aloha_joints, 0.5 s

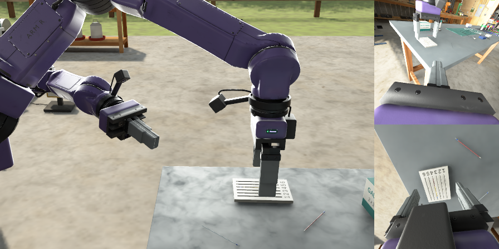R joints 140 9 -53 86 50 -76 6, 426 -586 38, 0 0 -100, -72 -69 0, 94. L joints 72 -7 94 90 40 26 20, 350 -354 51, 7 -97 -25, -100 -7 0, 0. Torso joints 596. Camera -102 -956 411, 62 68 -40, 74 -68 -1
[1.260, -0.121, 1.639, 1.577, 0.700, 0.453, 0.343, 0.00, 2.444, 0.162, -0.920, 1.495, 0.877, -1.329, 0.101, 1.00, 0.596]

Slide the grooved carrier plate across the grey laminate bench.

[1.261, -0.121, 1.639, 1.575, 0.701, 0.451, 0.342, 0.00, 2.417, 0.176, -0.901, 1.516, 0.873, -1.267, 0.067, 1.00, 0.596]
